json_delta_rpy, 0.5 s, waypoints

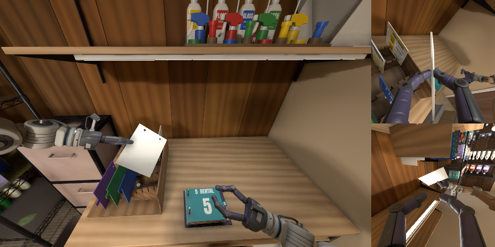R 334 -122 1066, 51 85 12, -86 50 5, 24, tips 0 -20 146, 0 20 147. L 484 207 1181, 36 -81 -46, -54 -59 60, 0, tips 0 5 145, 0 -8 146. Base. Head -2 32. Camera 104 -2 1502, 85 -3 -53, -3 -100 0

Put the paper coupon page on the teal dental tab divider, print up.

{"right": {"position": {"x": 26.7, "y": 27.0, "z": 76.5}, "rotation": {"roll": 29.9, "pitch": 13.4, "yaw": 7.6}, "thumb": {"thumb_x": 0.0, "thumb_y": 0.0, "thumb_z": 0.2}, "index": {"index_x": 0.0, "index_y": 0.1, "index_z": -0.1}}, "left": {"position": {"x": -29.6, "y": -83.4, "z": -5.4}, "rotation": {"roll": -29.6, "pitch": -16.6, "yaw": -16.8}, "thumb": {"thumb_x": 0.0, "thumb_y": -25.9, "thumb_z": -17.0}, "index": {"index_x": 0.0, "index_y": 38.6, "index_z": -28.0}}, "base": {"forward": 0.1, "left": 0.1, "turn_left": 0.0}, "head": {"pan": 0.1, "tilt": 0.1}}
